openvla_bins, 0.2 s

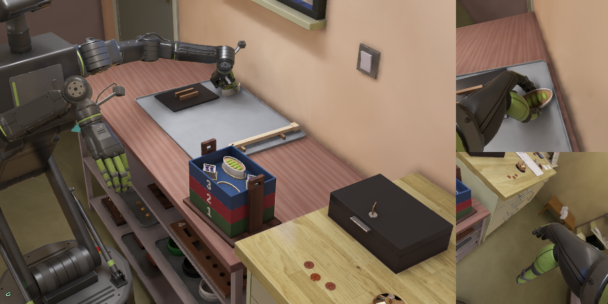R -280 56 1468, -1 84 54, 65 41 -64, 96, tips 15 -12 123, 21 106 124, 4 106 125, -13 107 122, -28 104 102. L 10 -265 2434, 40 66 63, 67 26 -70, 38, tips 15 -20 125, 24 -72 126, 6 -73 125, -10 -40 61, -21 -40 55. Base. Camera 1108, 0 -84 -54

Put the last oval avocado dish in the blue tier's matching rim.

128 128 128 128 128 128 255 128 128 128 128 128 128 128 128 128 128 128 128 128 128 128 128 128 128 128 128 128 63 128 128 128 128 128 128 128 128 128 128 128 126 127 128 127 128 128 128
